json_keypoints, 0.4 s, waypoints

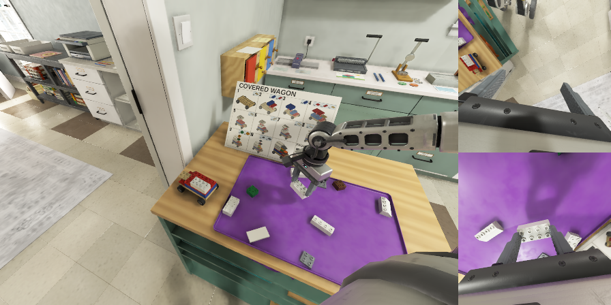R 359 -410 71, 0 0 -100, 100 3 0, 56. L 359 291 422, 0 0 -100, 0 100 0, 110. Base. Head -24 42. Camera 116 -34 559, 68 -30 -67, -41 -91 0
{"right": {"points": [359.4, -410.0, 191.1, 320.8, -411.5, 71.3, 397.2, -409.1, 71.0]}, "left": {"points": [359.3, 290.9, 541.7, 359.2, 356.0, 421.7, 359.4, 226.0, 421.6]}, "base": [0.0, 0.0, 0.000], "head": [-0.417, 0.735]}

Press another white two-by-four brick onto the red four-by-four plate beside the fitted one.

{"right": {"points": [434.2, -280.4, 216.5, 402.6, -289.5, 96.4, 466.5, -271.9, 96.6]}, "left": {"points": [359.1, 290.9, 542.1, 359.0, 355.9, 422.1, 359.2, 225.9, 422.1]}, "base": [0.1, 0.0, 0.000]}
